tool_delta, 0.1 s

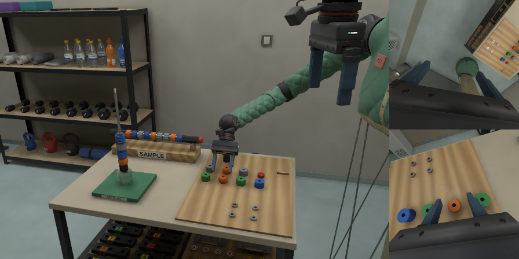R 99 654 1185, -19 71 -68, -96 0 27, 59. L 245 160 589, 0 100 0, -7 0 100, 110. Base. Camera 1503, -1 37 93, 100 2 0

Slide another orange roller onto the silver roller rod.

R497493502500500499500 L500500500500500500500 B500500500
